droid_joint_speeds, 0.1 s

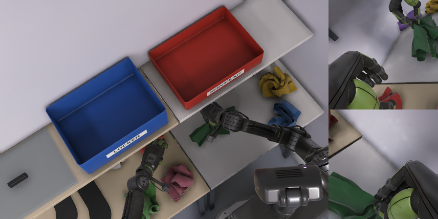R joints 31 14 -39 110 9 -90 34, 499 -58 107, 7 0 -100, 98 16 7, 0, tips 16 34 123, 21 47 124, 4 44 124, -12 48 119, -28 87 110. L joints 57 64 -79 102 116 -19 -51, 494 176 106, 24 -35 -91, -52 74 -42, 38, tips 15 -20 124, 20 -73 126, 4 -73 125, -12 -73 122, -27 -76 109. Torso joints 428. Base. Camera -57 321 1932, 36 -13 -92, -55 -83 -10

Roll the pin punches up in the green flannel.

[-0.13, 0.06, -0.07, 0.28, -0.24, -0.02, 0.10, 1.00, 0.000, 0.000, 0.000, 0.000, 0.000, 0.000, 0.000, 0.000, 0.000, 0.000, 0.000, 0.000, 0.000, 0.000, 0.000, 0.00, 0.00, 0.00, 0.00, 0.00, 0.00, 0.00, 0.60, 0.000, 0.000, 0.000, 0.000, 0.000, 0.000, 0.000, 0.000, 0.000, 0.000, 0.000, 0.000, 0.000, 0.000, 0.000, 0.000, 0.000, 0.000, 0.00]
